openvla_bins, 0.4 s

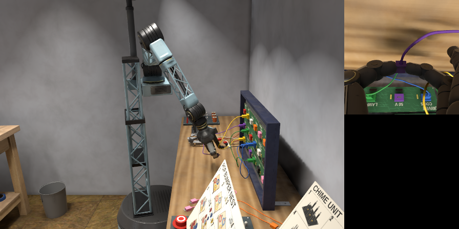R 243 225 1544, 43 86 27, 5 -32 95, 14, tips 0 -21 157, 30 94 176, 0 16 159, -30 95 176. Base. Camera 753, -5 -96 -28

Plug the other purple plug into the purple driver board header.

179 126 127 128 127 128 0 128 128 128 128 128 128 128 128 128 128 128 128 128 128 128
